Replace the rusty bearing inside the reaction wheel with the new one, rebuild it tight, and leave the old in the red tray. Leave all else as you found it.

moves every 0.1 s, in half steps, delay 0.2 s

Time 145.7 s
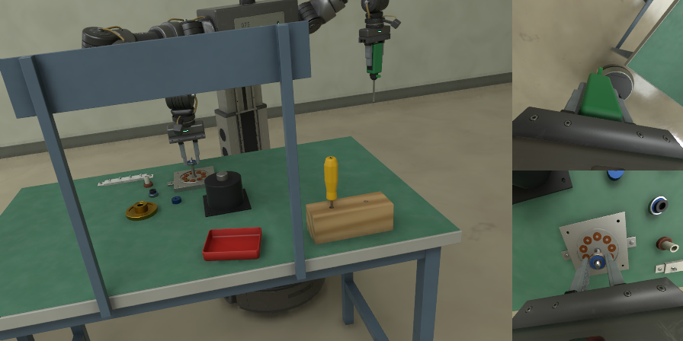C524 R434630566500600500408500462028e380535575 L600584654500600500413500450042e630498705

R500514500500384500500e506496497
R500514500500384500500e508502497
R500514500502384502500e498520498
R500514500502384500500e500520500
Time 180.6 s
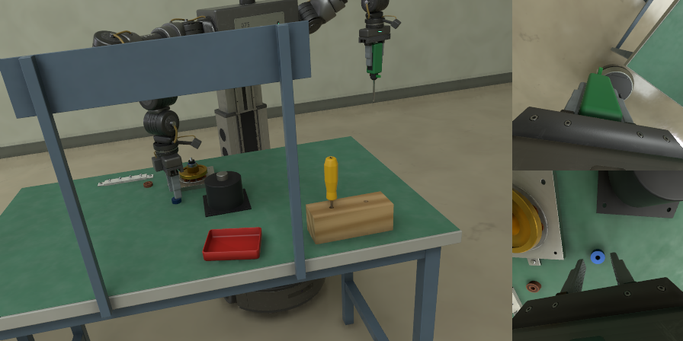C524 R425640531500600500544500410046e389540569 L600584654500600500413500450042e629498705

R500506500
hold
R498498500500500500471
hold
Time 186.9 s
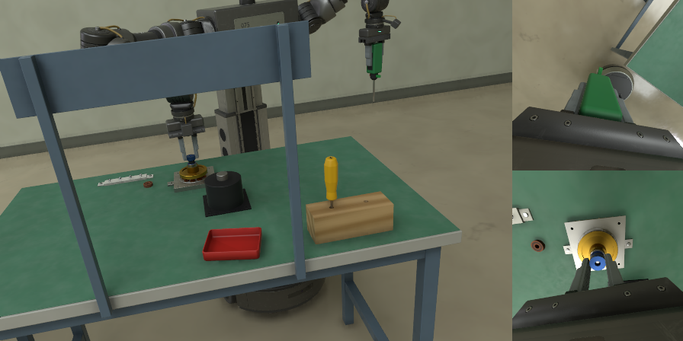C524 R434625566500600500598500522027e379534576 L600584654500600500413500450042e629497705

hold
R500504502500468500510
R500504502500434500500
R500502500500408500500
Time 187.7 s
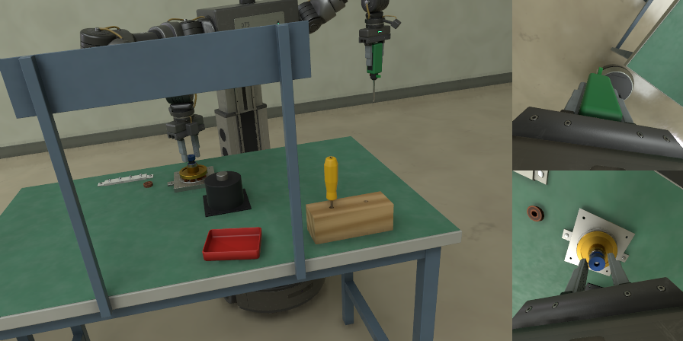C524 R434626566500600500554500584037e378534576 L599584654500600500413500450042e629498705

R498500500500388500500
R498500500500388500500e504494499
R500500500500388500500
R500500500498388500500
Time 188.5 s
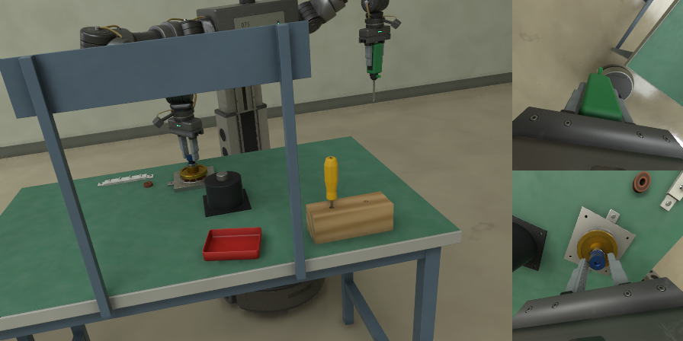C524 R434625566500600500413500549037e378534576 L600584654500600500413500450042e629497705

R500498500500388500500
R498498502500390500500
R498500502500390500500e502496500
R500500500500388500500
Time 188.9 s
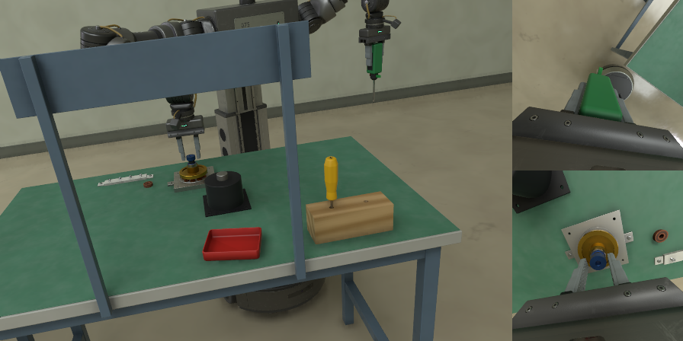C524 R434625566500600500404500471037e379534576 L600584654500600500413500450042e629498705

R500500500498386500500
R500500500500388500500
R498500500500388500500e500494500
R500498500500388500500
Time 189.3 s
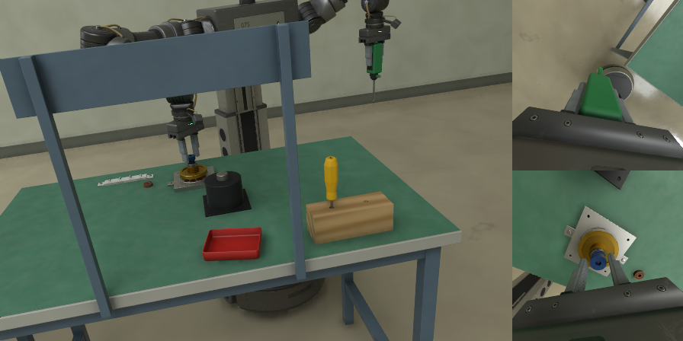C524 R434625566500600500454500411037e379534576 L600584654500600500413500450042e629498705

R500498500500390500500
R500500500500388500500
R498500500500390500500
R498500500500402500500e500496502
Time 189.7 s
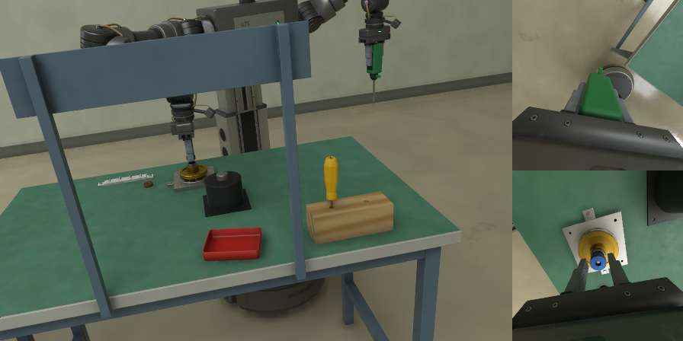C524 R434625566500600500534500406037e379533576 L600584654500600500413500450042e630497705

R500500500500422500480
R500498500500484500500
R502498500500546500500
R500500500500588500500
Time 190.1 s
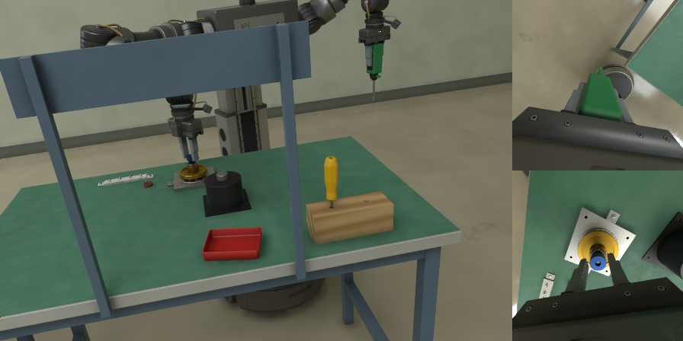C524 R434625566500600500574500432028e379533576 L600584654500600500413500450042e629498705

R500500500500604500500e502498498
R500500500500610500500
R500500500500612500500
R498500502500614500500e498502502
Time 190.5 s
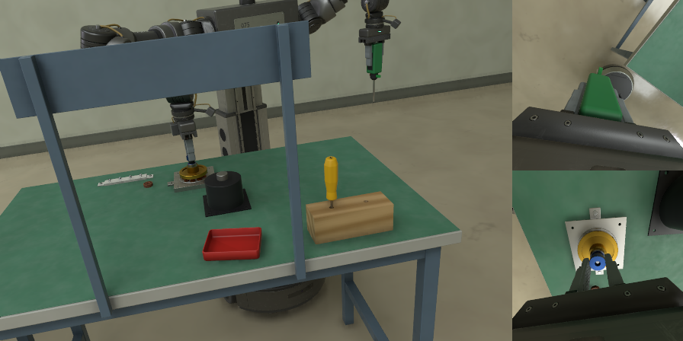C524 R434625566500600500513500401027e379533576 L599584654500600500413500450042e629497705

R498500502500614500500
R498500502500610500500
R500500502500610500500e502498498
R500500502500612500500
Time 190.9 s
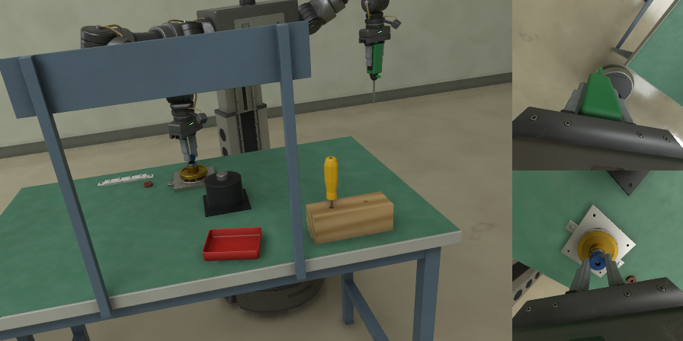C524 R434625566500600500436500423027e379534576 L600584654500600500413500450042e629498705

R500500502500612500500
R500500502500610500500e498500500
R500500502500612500500
R500500502500614500500
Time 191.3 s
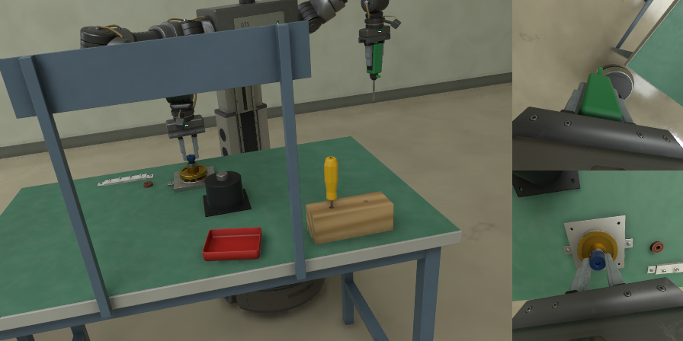C524 R434625566500600500400500492027e379534576 L599584654500600500413500450042e629498705

R501500504500614500500e500500500
R501500504500612500500
R500500502500610500500
R500500502500610500500e498498500
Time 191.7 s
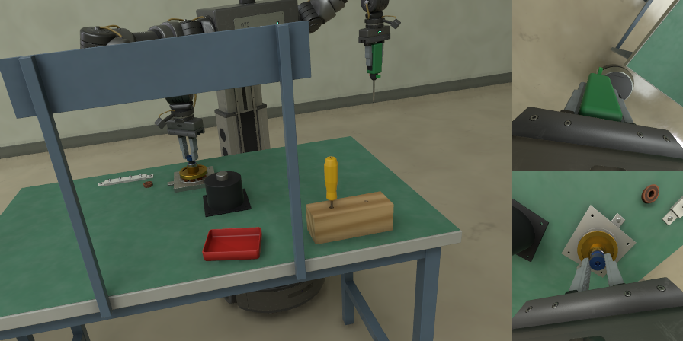C524 R434625566500600500426500568027e379534576 L599584654500600500413500450042e629498705

R502500502500612500500
R502500502500612500500
R502500502500614498500
R502500502500612498500e498498502
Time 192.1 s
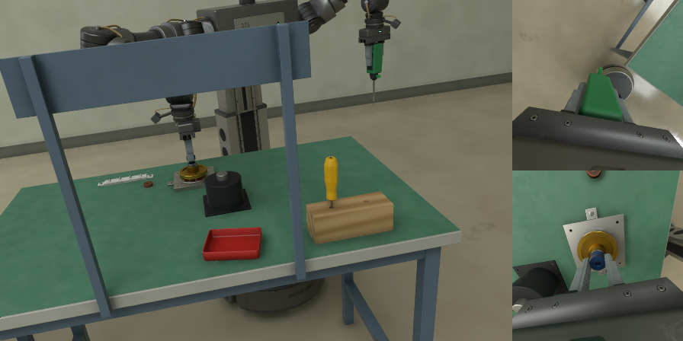C524 R434625566500600500498500600027e379534576 L599584654500600500413500450042e629498705

R502500502500612500500
R502500502500610500500
R502500502500608500500
R502500500500598500500e502500498
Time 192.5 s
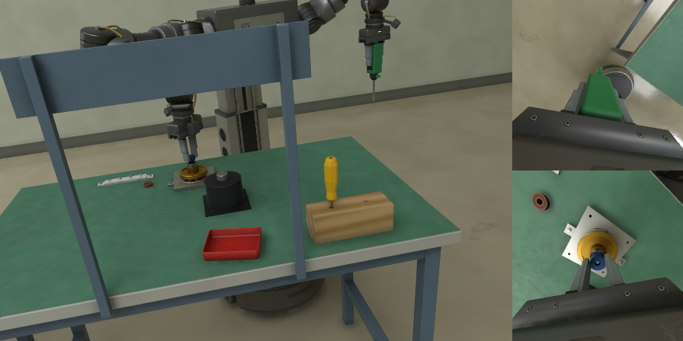C524 R434625566500600500572500570027e379534576 L599584654500600500413500450042e629498705

R502500500498582500500
R500500500498550500500
hold
hold
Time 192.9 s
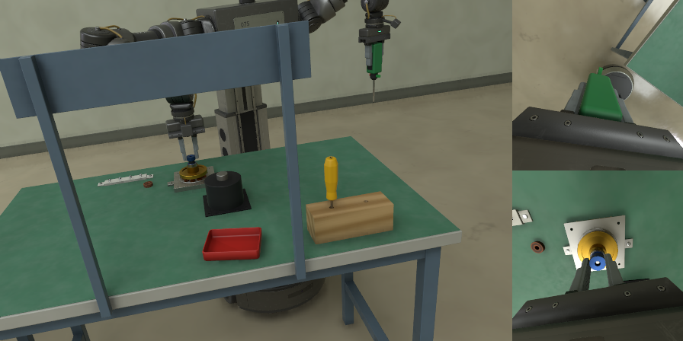C524 R434625566500600500598500520027e379534576 L599584654500600500413500450042e630497705

R500500500500500500500
R500500500500494500510
R500500500500468500500
R500500500500436500500
R500500500500410500500e502494500
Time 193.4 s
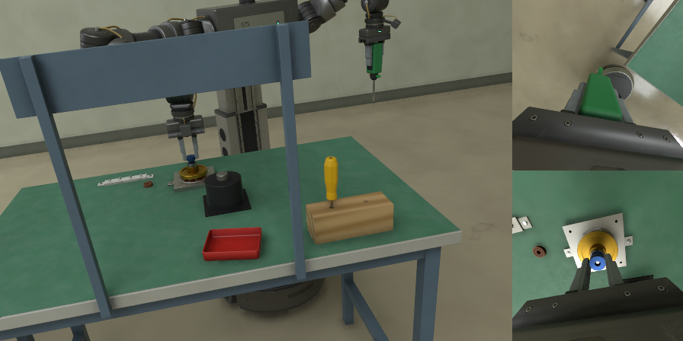C524 R434625566500600500597500523034e378535576 L599584654500600500413500450042e629497705

R500500500500396500500
R500498500500390500500
R498500502500388500500
R498500502500388500500e504494499
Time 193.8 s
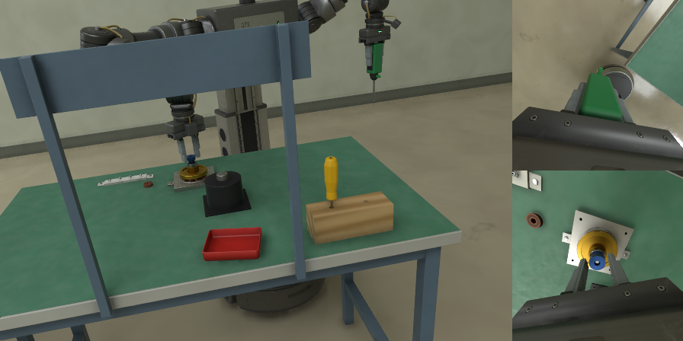C524 R434625566500600500563500578037e379534576 L600584654500600500413500450042e629498705

R500500500500388500500
R500500500500388500500
R500500500500388500500
R500500500498388500500
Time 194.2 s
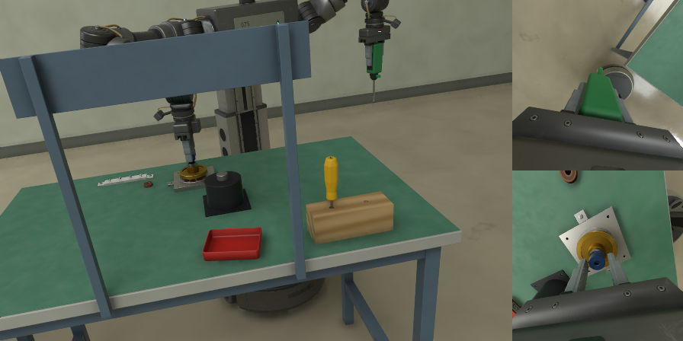C524 R434625566500600500487500599037e379534576 L600584654500600500413500450042e630497705

R498500500498388500500e504494499
R498500500500390500500
R500498500500390500500
R500500500500388500500
